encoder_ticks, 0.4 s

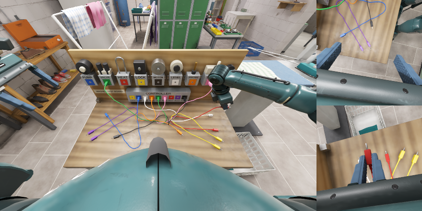R joints 75 49 -85 99 60 -109 139, 465 -342 164, -2 -51 -86, -100 3 1, 12. L joints 40 79 -16 98 111 -106 -68, 379 402 326, 1 -43 -90, -100 -1 -1, 110. Torso joints 451. Base. Head 0 49. Camera 107 0 576, 66 0 -75, 0 -100 0
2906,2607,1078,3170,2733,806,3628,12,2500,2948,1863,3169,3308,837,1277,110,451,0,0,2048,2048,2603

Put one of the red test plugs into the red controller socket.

2994,2541,998,3209,2752,838,3565,0,2497,2950,1864,3170,3309,840,1276,110,452,0,0,2048,2049,2603
